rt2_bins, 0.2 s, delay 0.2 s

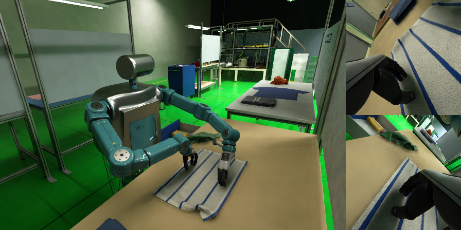R 429 49 826, 0 0 -100, 1 100 0, 40, tips 15 19 124, 21 74 125, 4 74 125. L 626 43 826, 11 1 -99, -15 99 -1, 40, tips 15 -19 124, 21 -74 125, 4 -74 125. Base. Camera 886 -685 1435, -57 75 -34, 80 60 -3

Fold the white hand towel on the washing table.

0 128 128 126 128 128 128 149 128 128 128 128 128 128 128 128 128 129 128 127 128 128 128 148 128 128 128 128 128 128 128 128 128 128 128 128
